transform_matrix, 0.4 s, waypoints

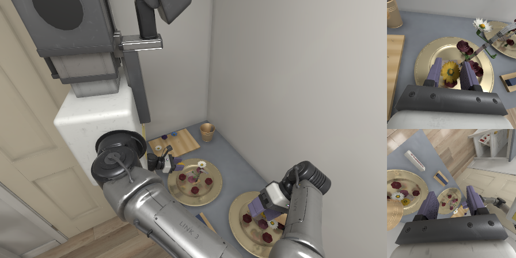R 413 -332 409, -58 2 -82, -81 11 58, 60. L 229 121 135, 91 4 -41, 4 -100 0, 41. Base. Camera 151 -542 975, 17 73 -66, 97 -23 0
right matrix: -0.098 -0.810 -0.578 0.413 -0.994 0.106 0.020 -0.332 0.046 0.577 -0.816 0.409; gripper: 0.060
left matrix: 0.406 0.040 0.913 0.229 0.016 -0.999 0.037 0.121 0.914 0.000 -0.406 0.135; gripper: 0.041
base: 0.000 0.000 0.000

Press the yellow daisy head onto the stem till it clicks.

right matrix: -0.098 -0.810 -0.578 0.413 -0.994 0.106 0.020 -0.332 0.045 0.576 -0.816 0.409
left matrix: 0.406 -0.042 0.913 0.233 -0.017 -0.999 -0.039 0.080 0.914 0.000 -0.407 0.148; gripper: 0.040
